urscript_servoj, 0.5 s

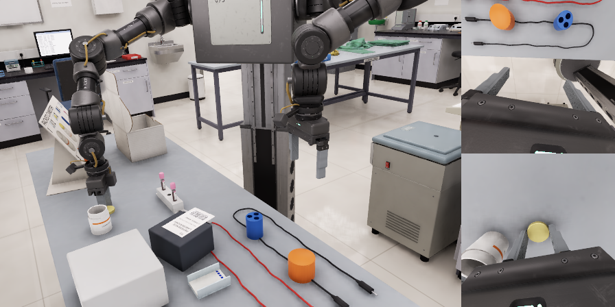R joints 73 26 -120 65 -50 1 15, 554 -302 18, 0 0 -100, -88 -48 0, 43. L joints 99 40 -125 113 -61 -4 -65, 459 301 203, 0 0 -100, -70 -71 0, 110. Torso joints 887. Base. Camera 1265 486 580, -83 -40 -38, -41 91 -6
servoj([1.2714, 0.4474, -2.0937, 1.1286, -0.8715, 0.0133, 0.2570]) # right
rq_move(156) # right
servoj([1.7345, 0.7046, -2.1794, 1.9808, -1.0587, -0.0762, -1.1342]) # left
rq_move(0) # left
set_torso([0.887])
set_base([0.000, 0.000, 0.0000])

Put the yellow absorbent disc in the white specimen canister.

servoj([1.4049, 0.4880, -2.0802, 1.3108, -0.9664, 0.0000, 0.3589]) # right
rq_move(165) # right
servoj([1.7305, 0.7049, -2.1804, 1.9778, -1.0558, -0.0787, -1.1373]) # left
set_torso([0.888])
set_base([0.000, 0.000, 0.0003])
